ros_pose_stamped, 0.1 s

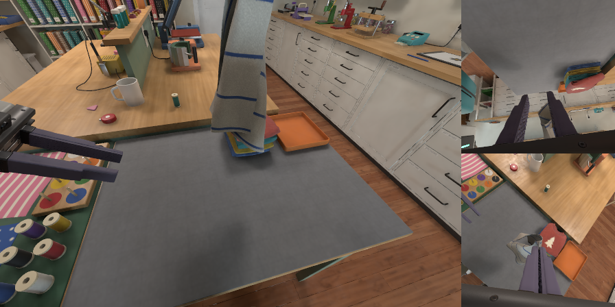R 418 -38 1304, 44 20 -88, 71 -67 20, 2. L 347 210 1027, 20 -79 -57, 97 25 0, 35. Base. Head 0 46. Camera 151 0 1258, 70 0 -72, 0 -100 0
right_pose: {position: {x: 0.4178, y: -0.0375, z: 1.3038}, orientation: {x: 0.881, y: 0.404, z: 0.249, w: 0.002}}
right_gripper: {position: 0.0018}
left_pose: {position: {x: 0.3475, y: 0.2100, z: 1.0275}, orientation: {x: 0.544, y: 0.701, z: -0.285, w: 0.363}}
left_gripper: {position: 0.0348}
base: {forward: 0.0000, left: 0.0000, turn_left: 0.000}
head: {pan: -0.001, tilt: 0.798}

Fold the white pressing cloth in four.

right_pose: {position: {x: 0.4189, y: -0.0404, z: 1.3019}, orientation: {x: 0.904, y: 0.351, z: 0.241, w: -0.012}}
right_gripper: {position: 0.0000}
left_pose: {position: {x: 0.3475, y: 0.2102, z: 1.0274}, orientation: {x: 0.544, y: 0.701, z: -0.285, w: 0.363}}
base: {forward: -0.0001, left: 0.0001, turn_left: 0.000}
head: {pan: -0.001, tilt: 0.800}
